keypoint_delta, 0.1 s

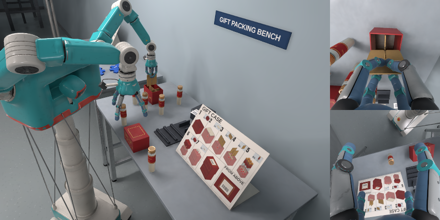R -118 500 752, 0 100 0, 48 0 88, 126, tips 0 -73 123, 72 0 123, 0 72 123, -72 0 123. L -68 733 1521, 3 100 -3, 19 2 98, 3, tips 0 8 123, 8 0 123, 0 -8 123, -8 0 124. Base. Camera 916, 2 56 83, 100 -4 0

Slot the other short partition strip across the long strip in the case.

R500500500t500500500 L498508501502500494505500503t500493496i492502496m499508496r510502495 B500500500
